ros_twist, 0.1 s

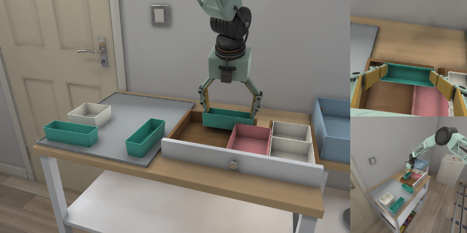R 1064 -311 82, 31 0 -95, -1 -100 0, 154. Base. Camera 147 -441 493, 85 31 -43, 34 -94 -1

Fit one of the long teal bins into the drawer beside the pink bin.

twist: {linear: {x: 0.002, y: -0.001, z: -0.047}, angular: {x: 0.00, y: 0.00, z: 0.00}}
gripper: {position: 0.154}
cmd_vel: {linear: {x: 0.000, y: 0.000}, angular: {z: 0.00}}
